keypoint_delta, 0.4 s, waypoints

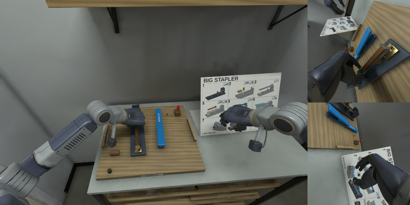R 326 458 371, 30 91 29, -70 0 72, 29, tips 15 25 124, 24 69 126, 6 68 125, -10 41 66, -21 39 60. L -83 521 431, -7 88 47, -99 1 -17, 10, tips 16 -29 124, 16 -63 125, 7 -45 63, -10 -43 56, -22 -41 51. Base. Camera 611, 0 66 75, 100 0 0

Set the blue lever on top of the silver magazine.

R491501502510501491488502508t500491500i500509499m500509500r500500500l499500499 L499491500495501499503501501t499501500i499498500m500501507r500502506l500502506 B500500500
